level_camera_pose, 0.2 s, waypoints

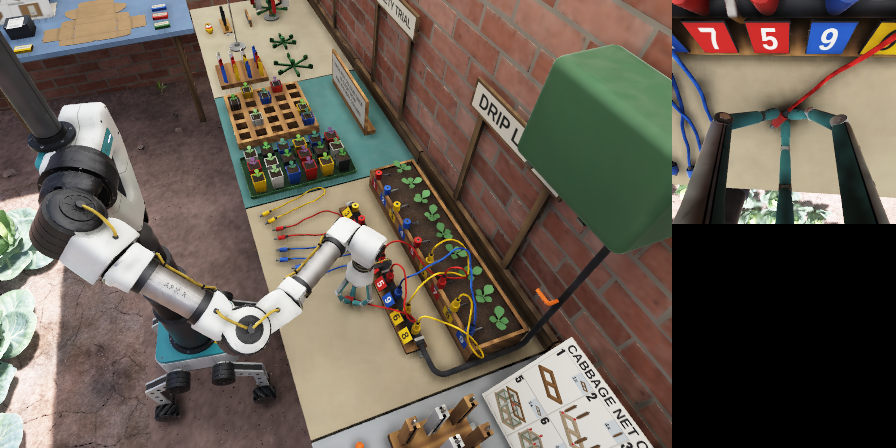R 37 1141 601, -13 99 1, -17 -2 -98, 12, tips 0 -14 199, 9 7 199, -8 7 199. Base. Camera 1156, -1 79 62, 100 1 0
R509785400487599501483498402012t500500500i500500500m500500500 B500500500

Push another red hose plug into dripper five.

R511771403500600502490502401000t500517494i484489493m515488493
